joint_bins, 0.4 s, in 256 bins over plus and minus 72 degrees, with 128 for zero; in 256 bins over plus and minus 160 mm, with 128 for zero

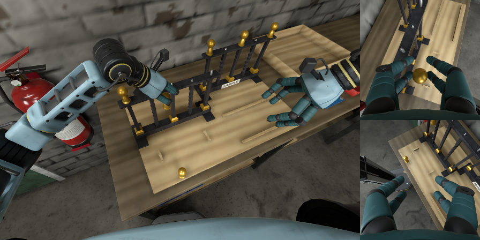R joints 5 142 -26 126 -3 50 169, 358 -285 354, 12 56 -82, 98 -21 0, 59, tips 18 -38 131, 19 37 131, -19 38 131, -19 -38 131. L joints 56 28 -55 111 -122 81 -77, 492 -12 307, 34 -47 -81, -82 -58 0, 23, tips 18 20 131, 19 -20 131, -19 -22 131, -19 22 131. Torso joints 923. Base. Head -6 56. Camera 124 -9 696, 55 -6 -83, -11 -99 0

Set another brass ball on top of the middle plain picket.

128 128 128 128 128 128 128 136 128 128 128 128 128 128 128 128 128 128 128 128 143 112 129 101 125 132 132 53 128 128 128 128 128 128 128 129 128 128 127 128 128 128 128 128 128 128
